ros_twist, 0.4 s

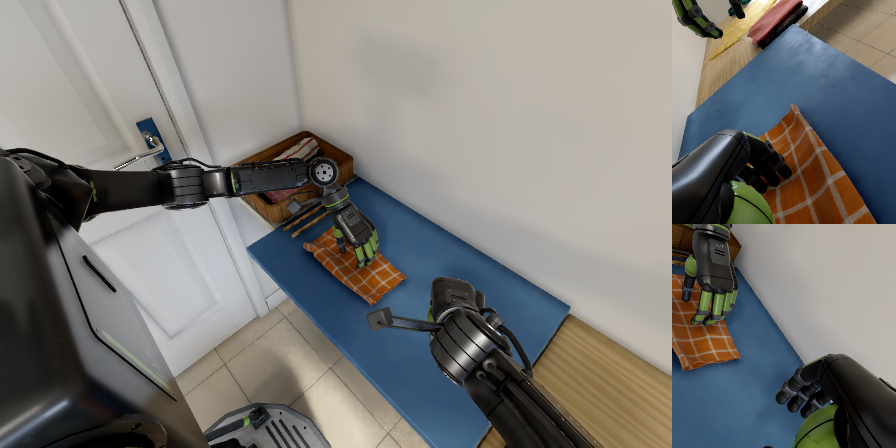R 460 -155 136, 12 7 -99, 84 53 14, 42, tips 15 19 125, 21 76 126, 4 76 125, -12 76 121, -28 77 109. L 507 110 25, 0 -1 -100, -1 100 -1, 46, tips 15 -16 124, 21 -78 125, 4 -77 125, -13 -77 122, -27 -80 109. Base. Camera 162 -265 669, 44 54 -72, 75 -66 -4

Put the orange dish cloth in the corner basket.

right_twist: {linear: {x: 0.000, y: 0.000, z: 0.000}, angular: {x: 0.00, y: 0.00, z: 0.00}}
right_gripper: {position: 0.042}
right_thumb: {thumb_x: 0.000, thumb_y: 0.000, thumb_z: 0.000}
right_index: {index_x: 0.000, index_y: 0.000, index_z: 0.000}
right_middle: {middle_x: 0.000, middle_y: 0.000, middle_z: 0.000}
right_ring: {ring_x: 0.000, ring_y: 0.000, ring_z: 0.000}
right_little: {little_x: 0.000, little_y: 0.000, little_z: 0.000}
left_twist: {linear: {x: 0.000, y: 0.000, z: -0.015}, angular: {x: 0.00, y: 0.00, z: 0.00}}
left_gripper: {position: 0.046}
left_thumb: {thumb_x: 0.000, thumb_y: 0.000, thumb_z: 0.000}
left_index: {index_x: 0.000, index_y: 0.000, index_z: 0.000}
left_middle: {middle_x: 0.000, middle_y: 0.000, middle_z: 0.000}
left_ring: {ring_x: 0.000, ring_y: 0.000, ring_z: 0.000}
left_little: {little_x: 0.000, little_y: 0.000, little_z: 0.000}
cmd_vel: {linear: {x: 0.000, y: 0.000}, angular: {z: 0.000}}
